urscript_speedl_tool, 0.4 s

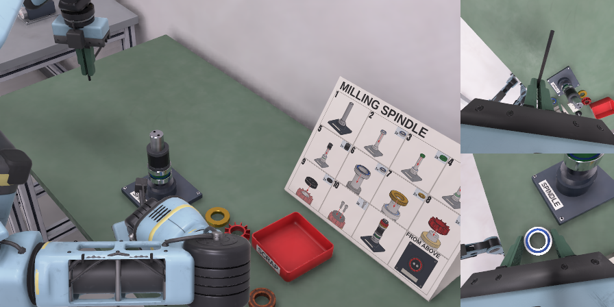R -200 989 912, -26 77 58, 91 0 41, 54. L -316 735 1176, 1 100 0, 99 -1 -16, 4. Base. Camera 1006, 0 64 77, 100 -1 0

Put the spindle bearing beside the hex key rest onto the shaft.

speedl(in_tool([0.056, 0.001, -0.066, 0.00, 0.00, 0.00]), a=5) # right
rq_move(153) # right
speedl(in_tool([0.000, 0.000, 0.000, 0.00, 0.00, 0.00]), a=5) # left
rq_move(255) # left
set_base([0.000, 0.000, 0.000])
